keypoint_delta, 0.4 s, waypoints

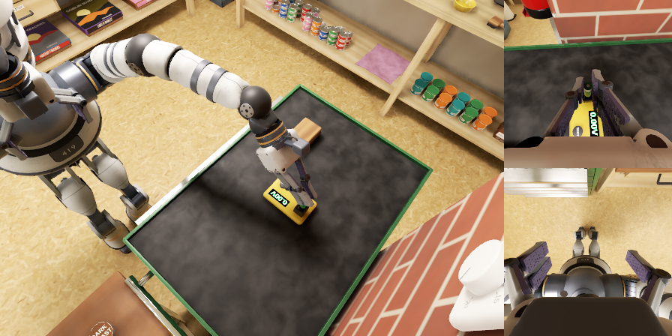R -359 514 357, 0 100 0, -66 0 -75, 120. L 151 615 288, 53 65 -54, -71 0 -71, 12. Camera 720, 4 87 50, 100 -5 0

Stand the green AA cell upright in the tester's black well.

R500500500 L499515498509500510492500492
